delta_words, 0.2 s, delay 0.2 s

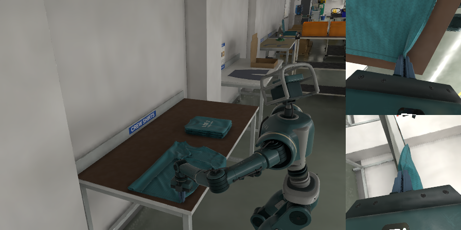R 316 1072 1672, -96 -20 -22, 20 -98 4, 3. L 3 1011 1314, -1 100 -1, 89 0 -45, 4. Base. Camera 1829, -2 37 93, 100 5 0

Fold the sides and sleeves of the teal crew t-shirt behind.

R right 4 up 9 near 2 tipaway 2 ccw 2 tipright 10 close 1 L left 1 up 3 away 1 tipaway 0 close 1
